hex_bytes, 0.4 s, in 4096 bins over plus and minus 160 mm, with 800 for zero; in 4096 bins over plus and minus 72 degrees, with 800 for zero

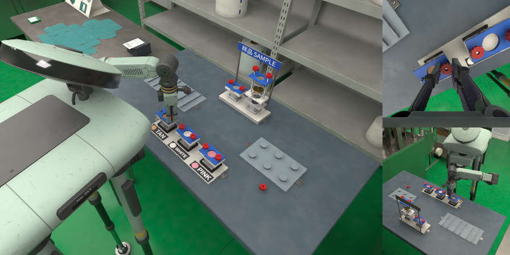R -86 799 815, 0 100 0, 20 0 -98, 24. Base. Camera 899, 0 73 68, 100 0 0

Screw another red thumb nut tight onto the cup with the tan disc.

8038008037FC802D37DE8800800800
